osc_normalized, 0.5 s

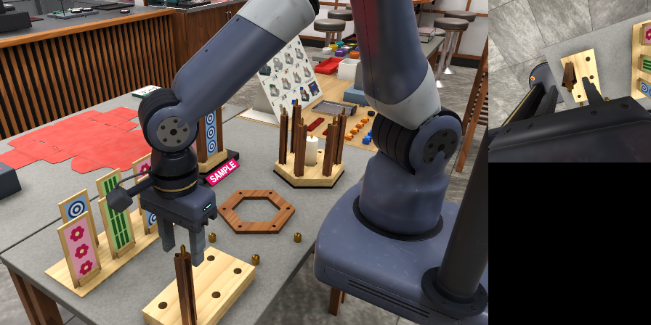R 316 327 205, 0 -1 -100, 100 -1 0, 50. Base. Camera -20 666 628, 47 -73 -49, -84 -54 -1

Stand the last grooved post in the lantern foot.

[-0.002, 0.004, -0.190, 0.000, 0.000, 0.000, 0.10, 0.000, 0.000, 0.000]
